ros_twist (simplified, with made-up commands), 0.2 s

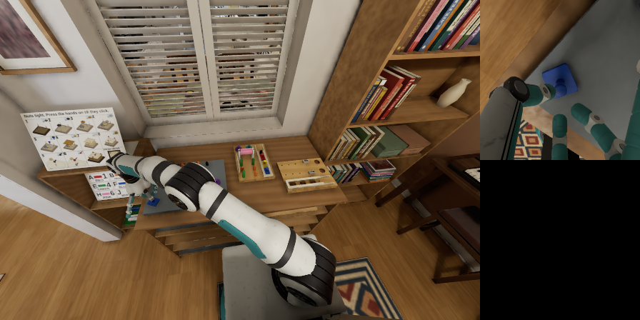R 488 580 90, 0 0 -100, -18 -98 0, 27, tips 0 -22 147, 113 -36 129, 13 17 146, -13 17 146, -113 -36 129. Base. Head -8 48. Camera 20 179 814, 66 -10 -74, -14 -99 0

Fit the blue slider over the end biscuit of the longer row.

twist: {linear: {x: 0.005, y: -0.003, z: -0.108}, angular: {x: 0.00, y: 0.00, z: 0.00}}
gripper: {position: 0.027}
thumb: {thumb_x: 0.000, thumb_y: 0.000, thumb_z: 0.000}
index: {index_x: 0.000, index_y: 0.000, index_z: 0.000}
middle: {middle_x: 0.000, middle_y: 0.000, middle_z: 0.000}
ring: {ring_x: 0.000, ring_y: 0.000, ring_z: 0.000}
little: {little_x: 0.000, little_y: 0.000, little_z: 0.000}
cmd_vel: {linear: {x: 0.000, y: 0.000}, angular: {z: 0.00}}
head: {pan: 0.00, tilt: 0.00}
